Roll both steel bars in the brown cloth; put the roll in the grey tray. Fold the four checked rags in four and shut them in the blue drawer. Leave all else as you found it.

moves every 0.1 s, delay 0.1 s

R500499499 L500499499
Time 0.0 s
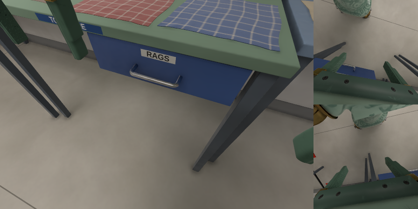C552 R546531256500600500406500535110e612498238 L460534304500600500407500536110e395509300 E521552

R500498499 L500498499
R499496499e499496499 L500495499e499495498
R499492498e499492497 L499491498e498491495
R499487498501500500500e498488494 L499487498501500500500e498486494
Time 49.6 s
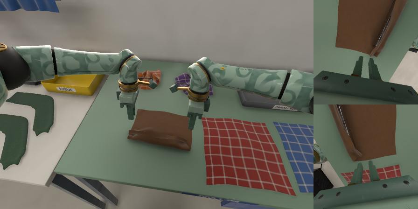C548 R535621332496598480525520595019e587551296 L476622342498598480493480402018e422544315 E508548

R506488509513505497500 L496488505514495499500
R505490507511504497500 L497491504511496499500
R503493504507503498500 L499493503507497499500
R502496502504502499500 L499496501504498499500
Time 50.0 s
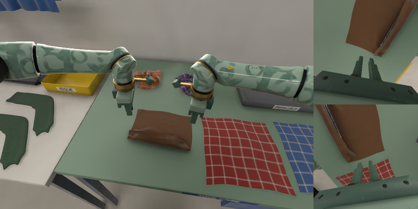C548 R537617335499600498532502595019e593547294 L475618344500600498500498400018e415541313 E508548

hold
hold
hold
R499505504499498500520 L503505505500502500520
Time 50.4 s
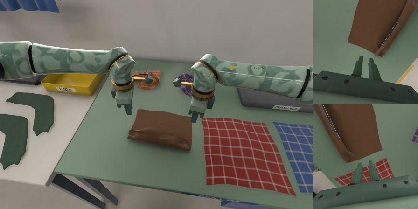C548 R538616336500600500533500594019e594547294 L475617345501600501501501400018e413541312 E508548

R499510509499497500500 L506510510500504501500
R498515515500496500500 L509515515499506501500
R498518518500495500500 L511518519500508500500
R497520519500494499500 L512520520500508500500
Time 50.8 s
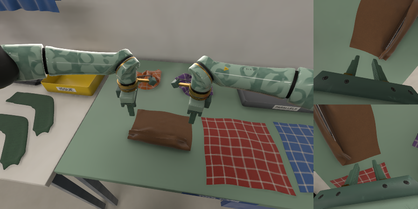C548 R537621341500600499529501596039e590549295 L478622350500600499495499400038e418543314 E508548

R497520519501494499500 L512520520500508500500
R497520517501495500500 L512520519500508500500
R498519515500496500500 L510519516501507500500
R499517509500497500500 L506517509501504500500
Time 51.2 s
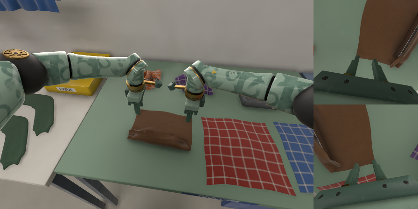C548 R536630348500600499521501598039e581554297 L483631358500600499483499401038e429549316 E508548

R499515504 L502514504
R499511500 L501511500
R500508500 L500508500
R500506500 L500506500
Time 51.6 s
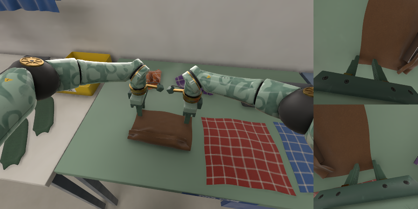C548 R536636351500600499519501598039e577558297 L484637360500600499481499402038e434553316 E508548

R500505499 L500505500
R500503499 L500503499
R500502500 L500502499
R500502500500500500497
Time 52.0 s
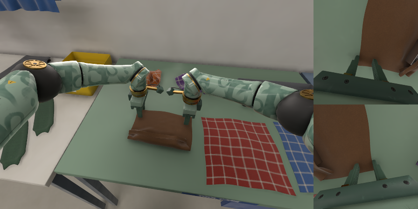C548 R536638351500600499519501598039e576559297 L484639360500600500481500402038e434555316 E508548

R501502499500500500490
R501502499 L500500500
R501502499500500500509
hold
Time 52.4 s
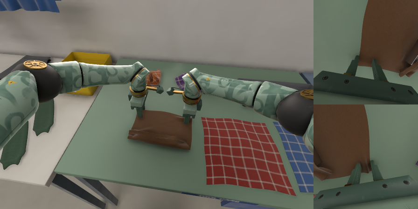C548 R536638351500600500519500598029e576559297 L484639360500600500481500402038e434555316 E508548

hold
hold
L500502499
R500503500 L500503498
hold
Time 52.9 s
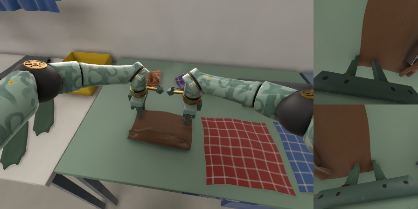C548 R536638351500600500519500598038e577559297 L484639360500600500481500402038e434555316 E508548

hold
hold
R500503497500500500490 L499503497500500500490
R500503495500500500490 L499503495500500500490
R500503495500500500490 L498503494500500500490
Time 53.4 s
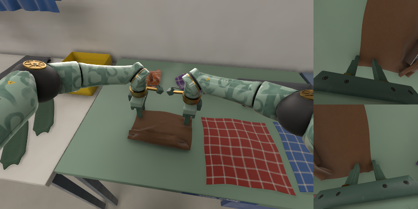C548 R536638351500600500519500598027e577559297 L484639359500600500481500402031e434555316 E508548

R499503495500500500490 L498503494500500500490
R499503494500500499491 L498503494500500500490
R499503494499500499491 L499503495499501500491
R500503496499500500495 L499503496499500500492
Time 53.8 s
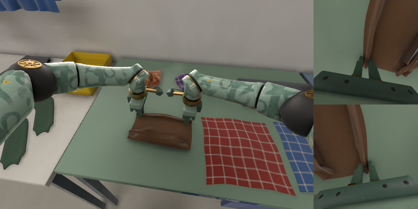C548 R535638349500600500519500598010e578559297 L483639357500600500481500402016e431554316 E508548

hold
L499503499
hold
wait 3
R500498497 L499498498500501501500
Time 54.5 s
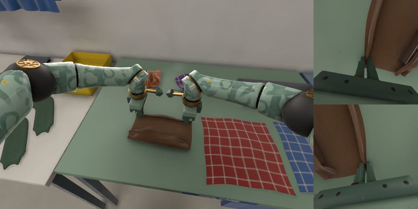C548 R535638348500600500519500598007e579559297 L483639356500600500481500402008e431554316 E508548

R500492495500501499500 L499492497
R499483495e509493499 L499484496
R499478493 L499480493
R498478490 L498479491
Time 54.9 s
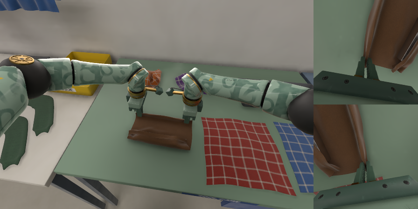C548 R535633346501600500520500598007e581557296 L483635355499600500480500402008e429552315 E508548

R498479489 L498480490
R498480487 L498481488
R497480486 L497482487
R497482484501500500500 L497483485501500500500
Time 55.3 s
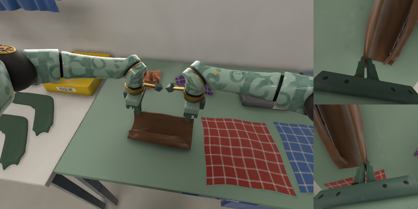C548 R534624341501600500520500598007e586552296 L482626350499600500480500402008e425546315 E508548

R496483483 L497485484
R496486482502500500500 L496487482501500499500
R496487481502500500500 L496488481502500499500
R496490479502500500500 L496490480503500500500
